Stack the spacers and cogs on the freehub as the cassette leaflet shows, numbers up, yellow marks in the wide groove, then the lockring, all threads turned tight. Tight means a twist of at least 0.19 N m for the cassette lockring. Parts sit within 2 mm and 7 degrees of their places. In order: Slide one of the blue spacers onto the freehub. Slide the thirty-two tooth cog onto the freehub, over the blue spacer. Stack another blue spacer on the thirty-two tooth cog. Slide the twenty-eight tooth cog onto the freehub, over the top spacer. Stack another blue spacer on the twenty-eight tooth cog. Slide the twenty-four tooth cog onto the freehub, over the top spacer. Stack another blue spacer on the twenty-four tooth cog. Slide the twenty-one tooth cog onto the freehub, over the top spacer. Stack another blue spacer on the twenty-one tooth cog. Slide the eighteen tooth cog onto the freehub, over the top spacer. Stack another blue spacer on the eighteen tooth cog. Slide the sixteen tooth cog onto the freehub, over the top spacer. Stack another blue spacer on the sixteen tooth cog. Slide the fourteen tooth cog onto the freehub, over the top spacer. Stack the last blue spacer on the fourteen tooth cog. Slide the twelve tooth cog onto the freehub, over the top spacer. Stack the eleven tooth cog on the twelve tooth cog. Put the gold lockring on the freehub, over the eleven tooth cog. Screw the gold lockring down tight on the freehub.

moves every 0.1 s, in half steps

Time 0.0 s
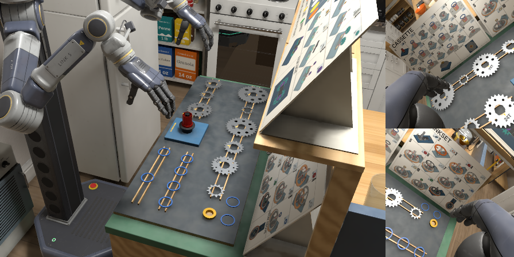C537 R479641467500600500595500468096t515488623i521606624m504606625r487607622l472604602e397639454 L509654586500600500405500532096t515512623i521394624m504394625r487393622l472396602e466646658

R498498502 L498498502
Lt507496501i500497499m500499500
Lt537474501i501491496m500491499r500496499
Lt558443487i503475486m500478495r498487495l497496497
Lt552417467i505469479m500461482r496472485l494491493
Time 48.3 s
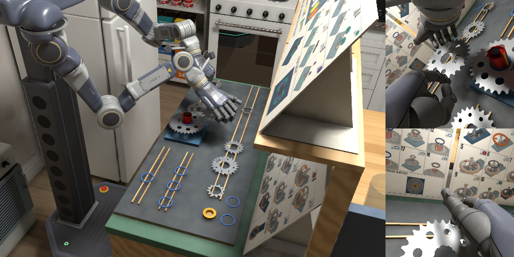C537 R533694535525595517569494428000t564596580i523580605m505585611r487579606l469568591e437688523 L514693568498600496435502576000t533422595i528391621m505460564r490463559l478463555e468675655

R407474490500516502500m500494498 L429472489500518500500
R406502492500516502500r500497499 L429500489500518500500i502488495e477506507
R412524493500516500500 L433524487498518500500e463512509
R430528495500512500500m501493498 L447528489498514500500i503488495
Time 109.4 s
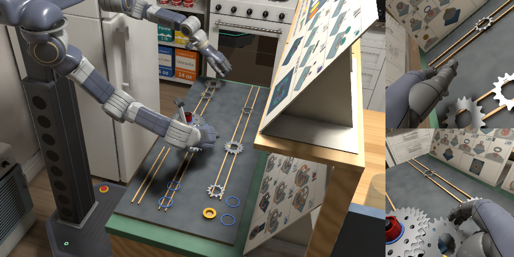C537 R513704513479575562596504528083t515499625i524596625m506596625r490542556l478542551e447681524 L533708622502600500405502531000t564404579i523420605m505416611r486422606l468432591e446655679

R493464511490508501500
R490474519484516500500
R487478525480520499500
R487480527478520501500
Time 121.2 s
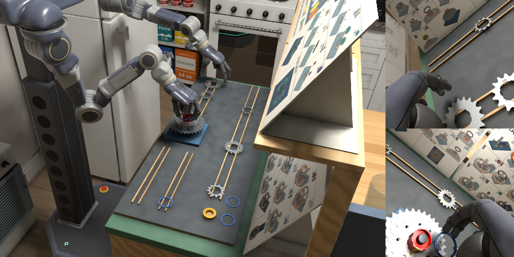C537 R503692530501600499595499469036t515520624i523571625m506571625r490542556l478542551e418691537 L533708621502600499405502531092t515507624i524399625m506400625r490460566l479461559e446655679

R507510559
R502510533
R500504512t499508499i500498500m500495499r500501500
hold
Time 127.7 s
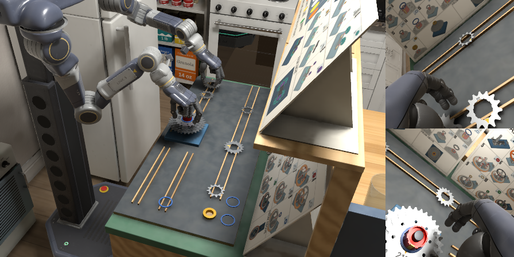C537 R502692525501600499595499469058t515511624i524583625m506583625r490540566l479539560e417691535 L528706608501600499405501532028t515474624i524431625m506431625r491460566l479461559e450660675

Lt500496500i500505500m500505500
Lt500496500i500505500m500505500
Lt500496500i500505500m500505500
Lt500496500i500505500m500505500
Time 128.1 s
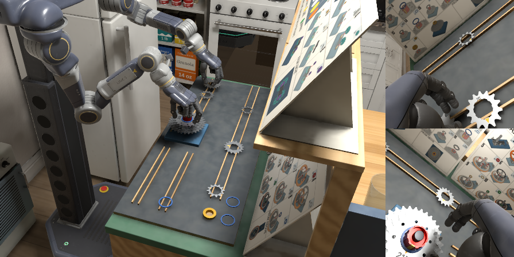C537 R502692526501600499595499469058t515511624i524583625m506583625r490540566l479539560e417691535 L528706608501600499405501532019t515470624i524437625m506436625r491460566l479461559e450660675

Lt500496500i500505500m500505500
Lt500496500i500505500m500505500
Lt500496500i500506500m500505500
Lt499496500i500506500m500505500
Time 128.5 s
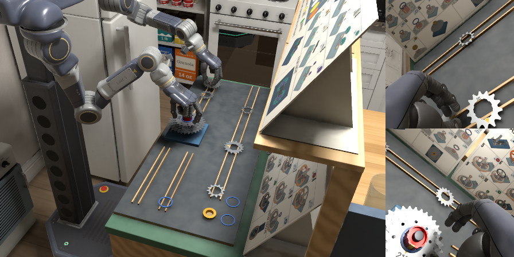C537 R502692526501600499595499469058t515511624i524583625m506583625r490540566l479539560e417691535 L528706608501600499405501532007t516465624i524444626m506443625r491460566l479461559e450660675

Lt499495500i500506500m500505500
Lt500499500i500501500m500501500
R497494494 L499500508t500510500i500487500m500488500
R494488485 L503500521t500520500i500479500m500480500
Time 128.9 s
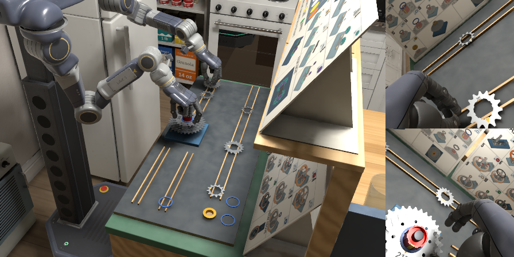C537 R502692525501600499595499469058t515511624i524583625m506583625r490540566l479539560e418691536 L529706609501600499405501532003t515463625i524446626m506444625r491460566l479461559e450660676

R489494460 L508502535t500526500i501473500m500476500
R485508431 L510504548500500498500t500528500i499473500m500473500
R481518409 L510504548500498498500t500528500i499471500m500472500
R479522396 L508502535t500520499i499479499m500479499
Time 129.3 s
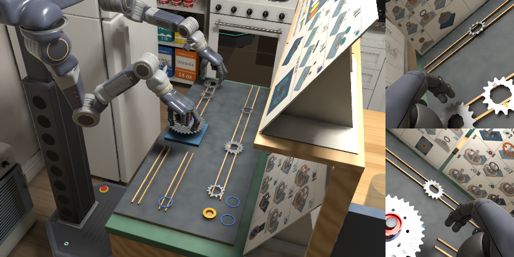C537 R500693512501600499595499469058t515511624i524583625m506583625r490540566l479539560e417693531 L531708619501600499405501531069t515495625i524411627m506411626r491460566l479461559e445657678

R475524394 L504500519t500511499m500488499
R477524394 L499498506
R477524394e509500489 Lm500499500
R477524394
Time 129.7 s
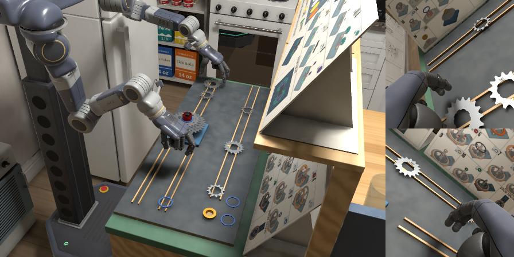C537 R495699488501600499595499469058t515511624i524583625m506583625r490540566l479539560e417694526 L532708621501600499405501531092t515507624i524400625m507400625r491460566l479461559e444656679

R477524394
R477524392
R477524394500500498500
R477522396
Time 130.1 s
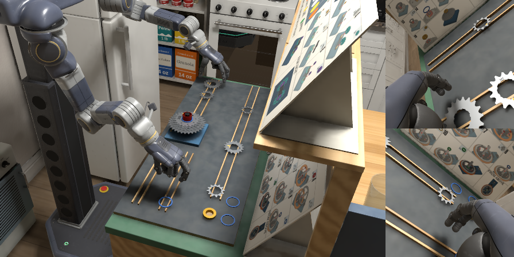C537 R491704465501600500595499469058t515511624i524583625m506583625r490540566l479539560e425692523 L532708621501600499405501531092t515507624i524400625m507400625r491460566l479461559e444656679

R481518415
R486512438e539486481
R490508465
hold
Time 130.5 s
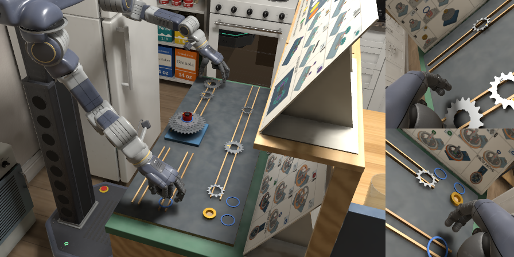C537 R488708450502600500595499469058t515511624i524583625m506583625r490540566l479539560e434689518 L532708621501600499405501531092t515507624i524400625m507400625r491460566l479461559e444656679

hold
hold
R498498500
L498502500
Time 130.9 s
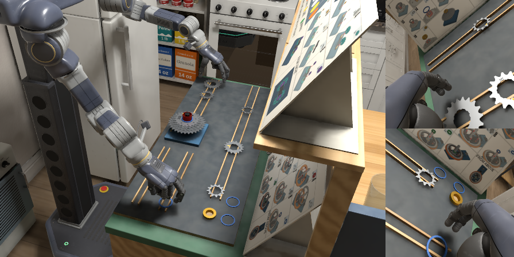C537 R488708450501600499595498469058t515511624i524583625m506583625r490540566l479539560e434689518 L532708621501600499405501531092t515507624i524400625m507400625r491460566l479461559e444656679

L500516500
L500526500t500498500i500501500m500501500
L498526500t500493502i500504501m500504501r500500499l500500499
L498522500t500499500i500501500m500501500r499500500l500500501
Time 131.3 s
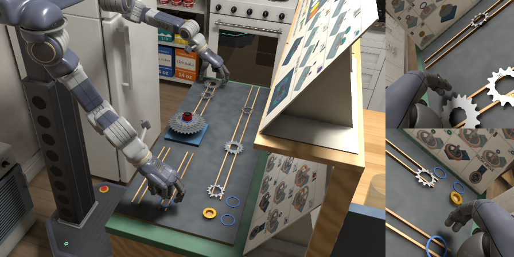C537 R488707450501600499595498469058t515511624i524583625m506583625r490540566l479539560e434689518 L532712621501600499405501531089t515505625i524401625m507401625r491460566l479461559e444659677

L498514500t500495501i500503501m500503501r500500499l500500499
L498506500t500492501i500504501m500504500r500500498l500500498
Lt500502499i500500499m500501500r500500499l501500500
Lt500501500i500499500m500501500r500500501l500500501
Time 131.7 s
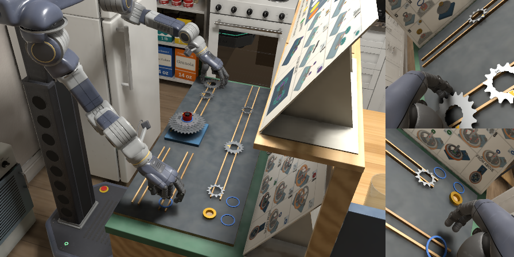C537 R488707450502600499595498469058t515511624i524583625m506583625r490540566l479539560e434689518 L532715621501600499405501531079t515498626i524405626m506405626r490460564l479461558e443660677

Lt500505499i500498499m500501500
Lt500498499i500504500m500505500
Lt500498500i500504500
Lt500497500i500504500m500505500
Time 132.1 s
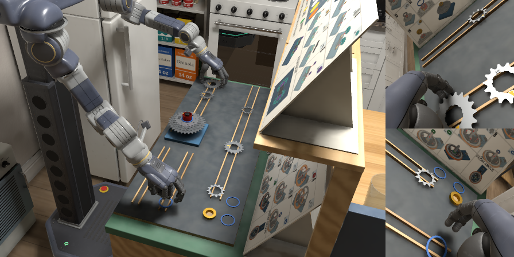C537 R488707450501600499595498469058t515511624i524583625m506583625r490540566l479539560e434689518 L532715621501600499405501531080t515501625i524405626m506407626r490460566l478461559e443660677

Lt500496500i500504500m500505500
Lt500497500m500505500
Li500504500m500505500
Lt500503500i500504500m500499500
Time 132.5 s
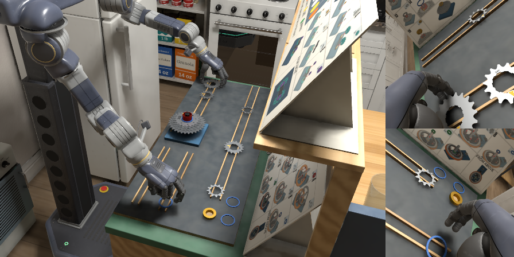C537 R488707450501600499595498469058t515511624i524583625m506583625r490540566l479539560e434689518 L532715621501600499405501531073t515499625i524410626m506412626r490460566l478461559e443660677

Li500504500
Li500504500
Lt500496500i500501500m500503499
Lt500490500i500502500m500505499r500499498l501500498
Lt501487501i500504500m500507499r500500497
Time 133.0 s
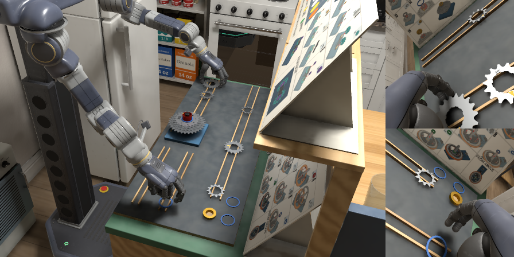C537 R488707450501600499595498469058t515511624i524583625m506583625r490540566l479539560e434689518 L532715621501600499405501531072t515500625i524412625m506412625r490460566l479461559e443660677

L498488498i500505500l501500497e505492505
L497476496t501489501i499508500m500507500r500500497e509486507
L491468479t500489500r500500497l501500497
L482468453r500500497
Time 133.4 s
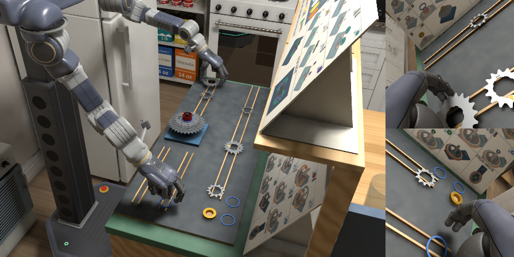C537 R488707450501600499595498469058t515511624i524583625m506583625r490540566l479539560e434689518 L531711619501600499405501531070t515499625i524413625m506413625r490460562l479461556e445658678

L475470428500502500500r500500497l500500498
L469472413i500506500r500500497l500500498
L468472407
L468470405t500488501r499499498l500499498e561524465
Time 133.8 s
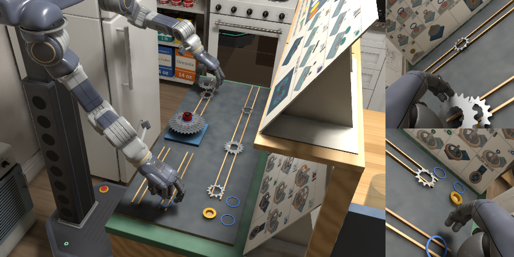C537 R488707450501600499595498469058t515511624i524583625m506583625r490540566l479539560e434689518 L526705601501600499405501532070t515499624i524413625m506414625r491460559l479461553e452664672

L466470407500502500500
L466472407
L466472405r500499499l500499499
L466472405e582516428
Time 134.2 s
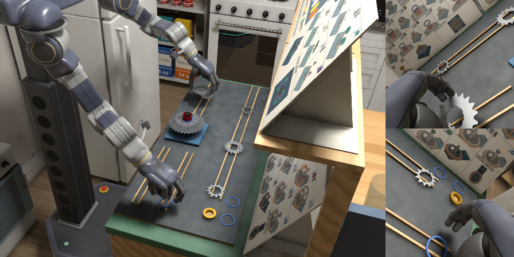C537 R488707450501600499595498469058t515511624i524583625m506583625r490540566l479539560e434689518 L520699583501600499405501532070t515499625i524413625m506414625r490459557l479460552e468669661

L466472407500502500500e581508422
L468472407r500499499l500499499e578504411
L468474405e571500402
L466478405500502498500e561494399
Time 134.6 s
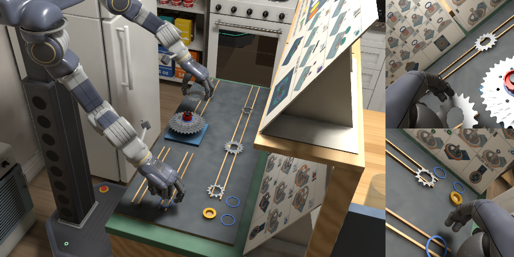C537 R488707450501600499595498469058t515511624i524583625m506583625r490540566l479539560e434689518 L512692560501600499406501533070t515499625i524413625m506414625r490458556l478458551e485670642

L464492405e549494399
L466504407500502500500e534496404
L471510424e520498422
L479510447e511498449
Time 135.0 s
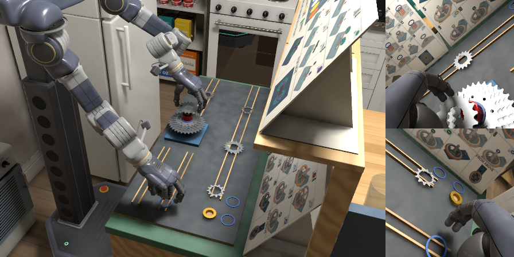C537 R488708450501600500595498469058t515511624i524583625m506583625r490540566l479539560e434689518 L505693540501600500406501534070t515499625i524413625m506414625r490458556l478458551e493669622

L487506472
hold
L498500502
hold
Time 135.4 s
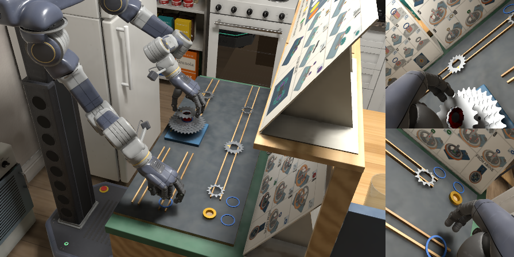C537 R488708450502600500595498469058t515511624i524583625m506583625r490540566l479539560e434689518 L504693536501600500406501534070t515499625i524413625m506414625r490458556l478458551e494669618

hold
hold
hold
L500500502t501488500i499506500r500499500
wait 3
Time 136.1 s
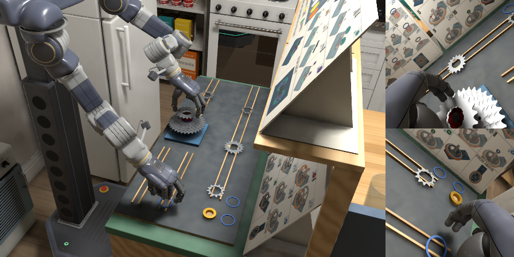C537 R488708450502600500595498469058t515511624i524583625m506583625r490540566l479539560e434689518 L504694536501600500406501534070t515499624i524413625m506414625r490457556l478458551e494669618

L502502500505502507500
L506506499510502513500
L504506499507502509500
L500506500
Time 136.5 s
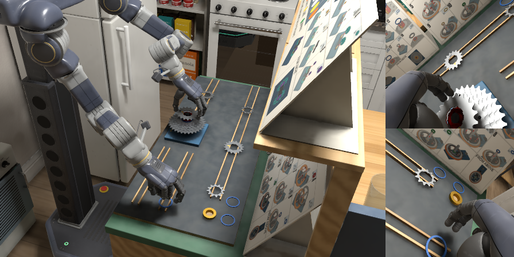C537 R488708450502600500595498469058t515511624i524583625m506583625r490540566l479539560e434689518 L505695536495600505407494535070t515499624i524413625m506414625r490457556l478458551e494668617

L498504504500500500500
hold
L496498503500498500500
L496500501500496500500
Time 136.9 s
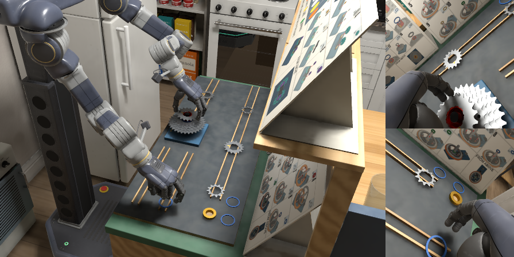C537 R488708450502600500595498469058t515511624i524583625m506583625r490540566l479539560e434689518 L505696536495600505407494535070t515499624i524413625m506414625r490457556l478458551e494668617

L496500501499500496500
L496500503497506492500
L496500503497502492500
L496498501497498492500
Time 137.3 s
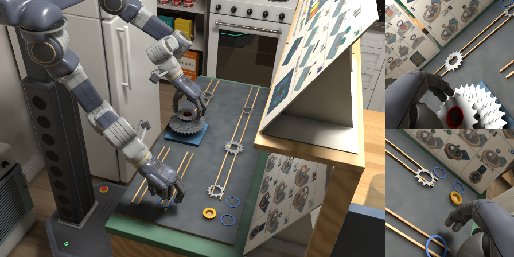C537 R488708450502600500595498469058t515511624i524583625m506583625r490540566l479539560e434689518 L505696536499600503407498536070t515499624i524413625m506413626r490457556l478458551e493669618

L496500501497498494500
L498500502499500496500
hold
hold
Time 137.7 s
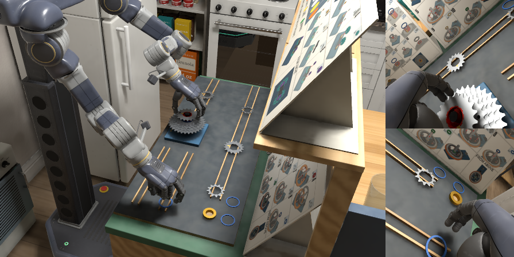C537 R488708450502600500595498469058t515511624i524583625m506583625r490540566l479539560e434689518 L505696536503600502406502535070t515499624i524413625m506413626r490457556l478458551e493670618

R498512502 L498502502
R498526504t500501500i500499500 L498506502
R498528504500502500500t501505500i500497500m500498500l500501499 L498510502
R498524502t500502500m500497500 L498510502
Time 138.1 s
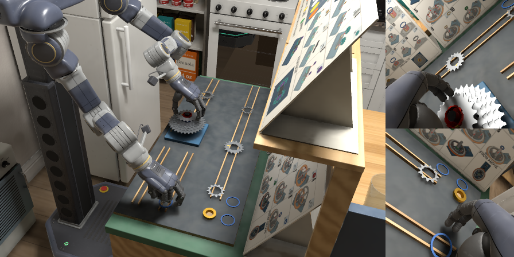C537 R488712450501600500595499468056t515512624i524582625m506583625r490540566l479539560e430691519 L505698536503600502406502535070t515499624i524413625m506413626r490457556l478458551e492670619

R500516500500500500500t500504500 L498508502
R498508502t500499500 Lt499488501m500506499
R498502502l501500501 L498502502
Rt500499500
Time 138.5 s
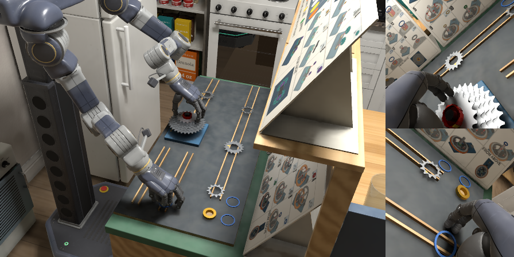C537 R488715450501600500595499468052t515514624i524581625m506580625r490540566l479539559e429691519 L505699536503600502406502535070t515499624i524413625m506413625r490457556l478458551e492671619

hold
Rt500504500i500496500m500496500 Lt500491500i500505500m500505499
Rt500505500i500495500m500495500 Lt500497500i500502500m500502500
Ri500495500m500495500 Lt500501500i500499500m500499500
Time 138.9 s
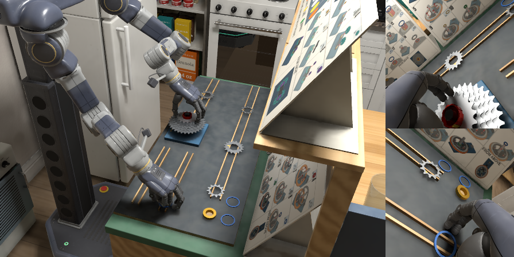C537 R488715450501600500595499468047t515516624i524578625m506577625r490540566l479539560e429691519 L505699536503600502406502535071t515499624i524413625m506413625r490457556l478458551e492671619

Rt500504500i500495500m500495500 Lt500502500i500498500m500498500
Rt500504500i500495500m500495500 Lt500503500i500497500m500497500
Rt500504500i500495500m500495500 Lt500503500i500496500m500496500
Rt500504500i500495500m500495500 Lt500501500i500494500m500494500r500502502l500501501
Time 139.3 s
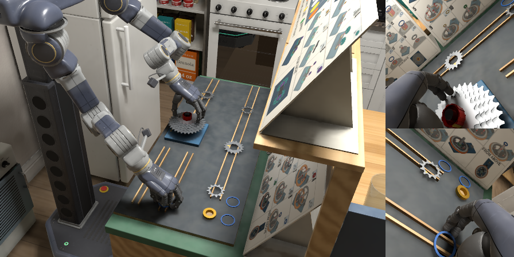C537 R488715450501600500595499468038t515519625i524572625m506572626r490540566l479539560e429691519 L505699536503600502406502535077t515502624i524410625m506410625r490457556l478458551e492671619

Rt500502500i500499500m500499500 Lt500499500m500495500r500502506l501502505
Rt501507499i499498500m500498499r500500499l500500499 Lr500500505l500502504
Rt501512498i499497499m500496498r500500497l500500497 Lr500501503l501502504
R500498502i499495499m500495498 L500496500r500500502l500501504
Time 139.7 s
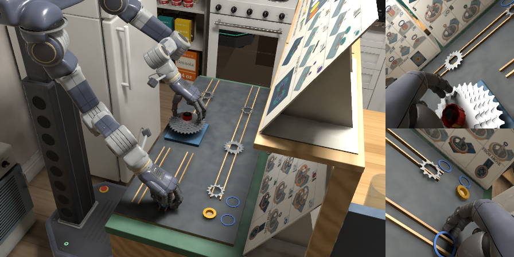C537 R488715450501600500595499468037t515520624i524572626m506571625r490540565l479539559e429691519 L505699536503600502406502535081t515501624i524405626m506405625r490459561l478460555e492671619

R500486502t501513497i499493498m500493498r500500497 L500482500r499500503
R499474508t500512498i499493499r500500497l501500498 L500466502t500502500i500499500m500498500r499499503e515484492
R502468529l501501498 L508458501r500500502l501500502e519478492
R509470556r500500497l501501498 L518462498i500499500r500500502e517480492
